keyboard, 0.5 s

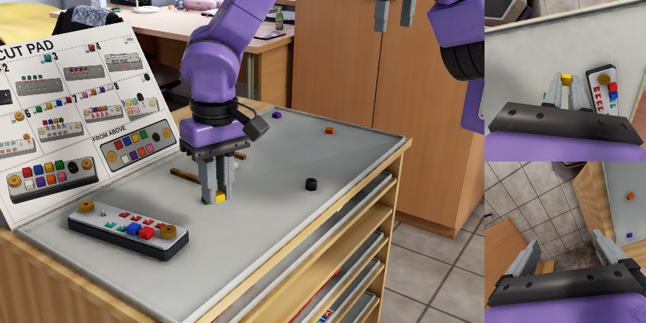R 371 241 1282, 0 100 0, -77 0 -63, 94. L -42 387 698, 0 100 0, -84 0 -54, 17. Base. Camera 469, 0 43 90, 100 1 0

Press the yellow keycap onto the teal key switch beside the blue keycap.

L> a104 s16 q20 x17
